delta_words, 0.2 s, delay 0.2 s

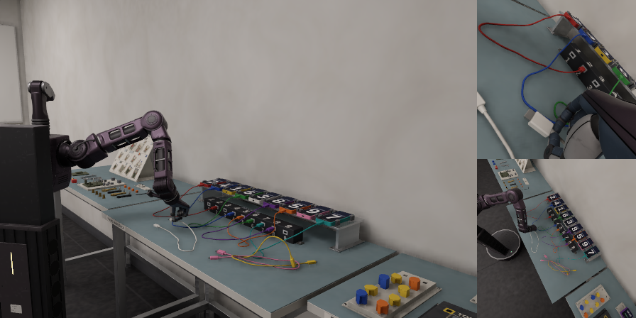R -244 532 1573, 0 100 0, 51 0 86, 0, tips 15 32 90, 16 44 91, 6 37 53, -8 34 48, -18 34 44. Base. Camera 569, 0 17 99, 100 -1 0

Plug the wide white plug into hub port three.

R right 5 up 29 away 5 cw 7t502515491i503487491m500500500r500500500l500500500 B500500500
